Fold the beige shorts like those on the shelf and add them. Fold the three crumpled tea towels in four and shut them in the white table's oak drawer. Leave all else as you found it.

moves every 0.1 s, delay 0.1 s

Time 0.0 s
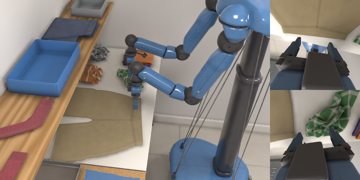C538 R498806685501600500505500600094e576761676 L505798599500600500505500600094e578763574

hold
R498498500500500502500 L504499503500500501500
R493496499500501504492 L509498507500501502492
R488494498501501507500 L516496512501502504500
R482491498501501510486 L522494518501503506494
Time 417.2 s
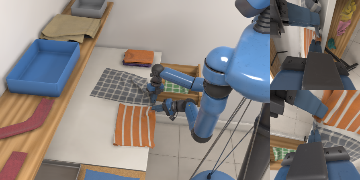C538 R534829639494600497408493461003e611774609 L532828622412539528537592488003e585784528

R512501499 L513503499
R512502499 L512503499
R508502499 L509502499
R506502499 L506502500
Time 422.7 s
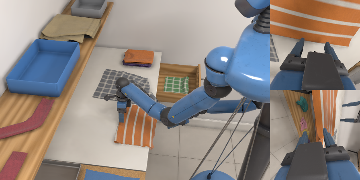C538 R548832593417556502444417502055e676784591 L487820595500600500487500401072e547771542

R500500500
hold
hold
L500503500
L500506501
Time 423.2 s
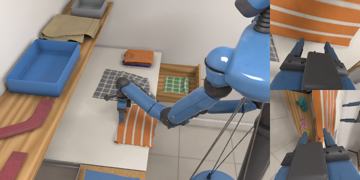C538 R548832593417556502444417502055e676784592 L487820595500600500487500401072e547771542

L501509501
L501511502
L501514501
L500515500
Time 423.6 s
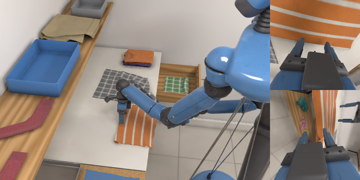C538 R548832593417556502444417502055e676784591 L488824595500600500487500401072e547771542

L500515500
L500514500
L500510500
L500507500
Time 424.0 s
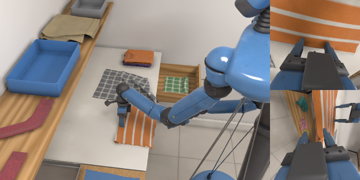C538 R548832593417556502444417502055e676784592 L488831595500600500487500401072e547771542

hold
hold
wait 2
L500502499500500500490
L500502499500500500490
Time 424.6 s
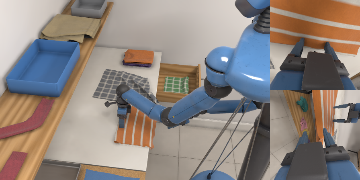C538 R548832593417556502444417502055e676784591 L488832595500600500487500401072e547771542

L500503500500500500490
hold
L501503499500500499493
hold
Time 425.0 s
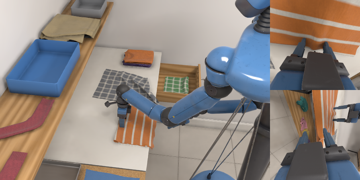C538 R548831593417556502444417502055e676784591 L488832595500600500487500401056e547771542

hold
hold
L500503500500500500490
L500503500500500500490
L501503499500500500497
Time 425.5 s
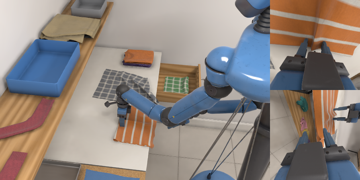C538 R548832593417556502444417502055e676784592 L487832595500600500487500401046e547771542

hold
hold
L501503500500500499490
L501503500500500499490
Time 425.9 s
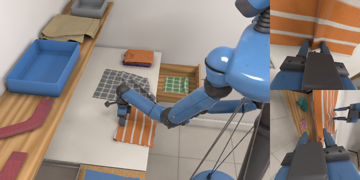C538 R548832593417556502444417502055e676784591 L487832595499600500487500401043e547771542

L500503499500500500495
hold
hold
hold
hold
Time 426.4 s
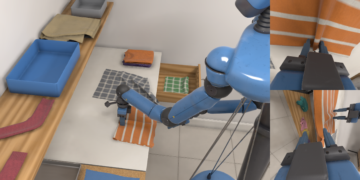C538 R548831593417556502444417502055e676784592 L487832595500600501487500401029e547771542

hold
L501503500499500500490
L501503500499500500490
L500503499500500499495
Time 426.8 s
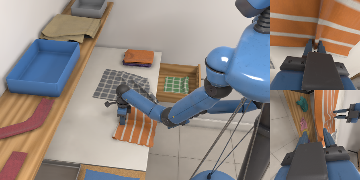C538 R548831593417556502444417502055e676784591 L488832595499600500487500401020e547771542

hold
hold
hold
hold
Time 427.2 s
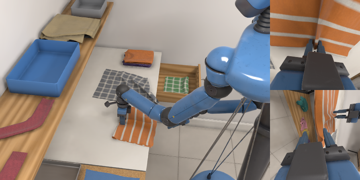C538 R548831593417556502444417502055e676784592 L487832595500600500487500401016e547771542

hold
L501503499500500500492
L501503499500500500492
hold
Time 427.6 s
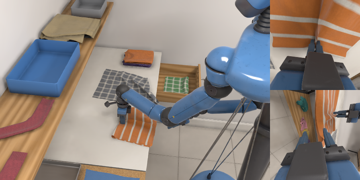C538 R548831593417556502444417502055e676784592 L487832595500600501487500401006e547771542

hold
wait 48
R498501500500500501500 L500502500
R497501500500500502500 L499502500
R495501501500499503500 L497501500
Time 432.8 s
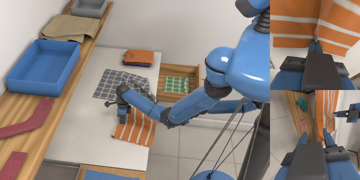C538 R548832593417555502445417502055e676784592 L487832595500600500487500401006e547771542

R493502501500499503500 L496499500
R492502501500499504500 L496498500
R492502500500499504497 L496497500
R493502500500499504500 L496496500
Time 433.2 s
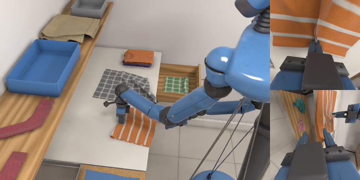C538 R545833593414551500449414501055e674784591 L486832595500600500487500401005e546770543

R494501501500499504500 L496496501
R495501501500499503500 L497497501
R496501500500499502500 L498498500
hold
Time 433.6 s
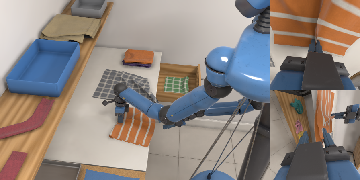C538 R542833594411546499454411500052e672785591 L484830596500600500487500401005e545769543

R499500500500500501500 L499500500
R500499500
hold
hold
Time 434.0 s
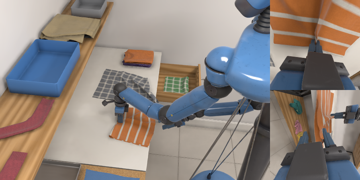C538 R542833594411545499455411500052e672785591 L484830596500600500487500401005e545769543

R498501500500500500503
R495502500500500500506
R491503500
R489504500500500500512
